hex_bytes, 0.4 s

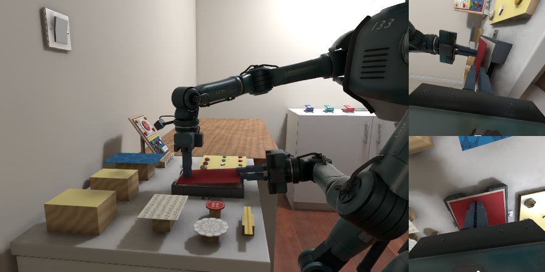R -49 249 734, 0 100 0, 13 0 99, 3. L 98 247 715, -99 10 13, 10 99 -1, 8. Base. Camera 291, 0 19 98, 100 0 0

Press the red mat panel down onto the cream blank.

800800800800800800F057F4802733800800800EB0800800800
